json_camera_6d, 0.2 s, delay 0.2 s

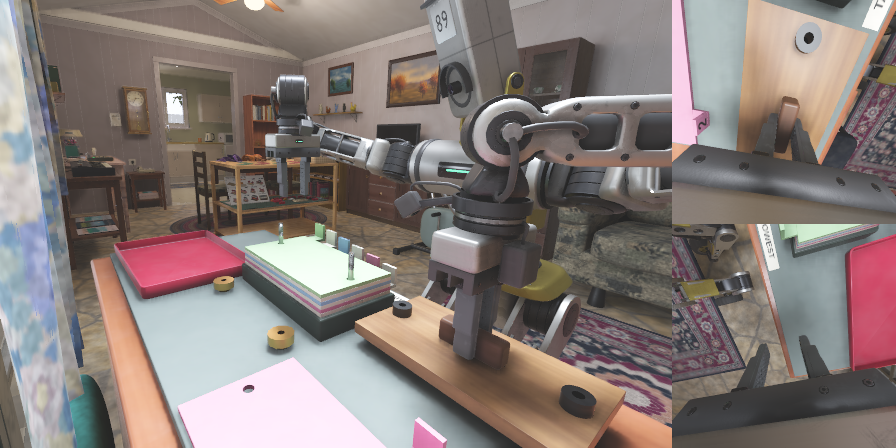R -94 -76 763, -1 97 24, -79 14 -59, 42. L 143 121 358, -2 97 25, 79 -14 60, 19. Base. Camera 255, 2 -97 -24
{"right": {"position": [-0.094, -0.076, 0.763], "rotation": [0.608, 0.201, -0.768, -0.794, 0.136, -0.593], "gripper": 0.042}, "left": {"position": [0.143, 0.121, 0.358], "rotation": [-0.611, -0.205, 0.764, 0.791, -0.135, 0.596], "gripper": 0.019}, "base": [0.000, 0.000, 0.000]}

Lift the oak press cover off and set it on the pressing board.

{"right": {"position": [-0.093, -0.076, 0.763], "rotation": [0.608, 0.200, -0.768, -0.794, 0.135, -0.593], "gripper": 0.042}, "left": {"position": [0.143, 0.135, 0.361], "rotation": [-0.611, -0.206, 0.764, 0.791, -0.133, 0.597], "gripper": 0.000}, "base": [0.000, 0.000, 0.000]}
